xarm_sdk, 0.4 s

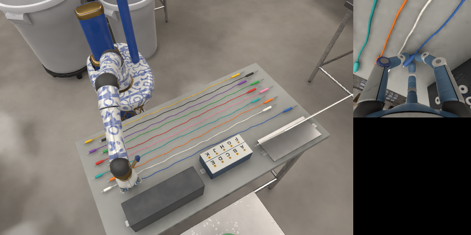R 619 -168 896, -11 0 -99, 99 9 -10, 15, tips 0 -16 148, 13 8 147, -13 8 147. Base. Camera 1084 -131 2007, -51 24 -83, 47 88 -4
arm.set_servo_cartesian([618.6, -167.6, 895.8, -174.0, -0.7, 95.0])
arm.set_gripper_position(89)
arm.move_thumb(0.0, -16.1, 147.5)
arm.move_index(12.7, 7.7, 146.8)
arm.move_middle(-13.4, 7.6, 146.5)
base.move(0.0, 0.0, 0.0)

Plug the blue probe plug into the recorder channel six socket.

arm.set_servo_cartesian([617.7, -167.8, 890.8, -173.6, -0.8, 95.0])
arm.set_gripper_position(79)
arm.move_thumb(0.0, 10.1, 130.7)
arm.move_index(-14.5, -9.1, 125.8)
arm.move_middle(13.4, -8.5, 126.1)
base.move(0.0, -0.1, 0.0)
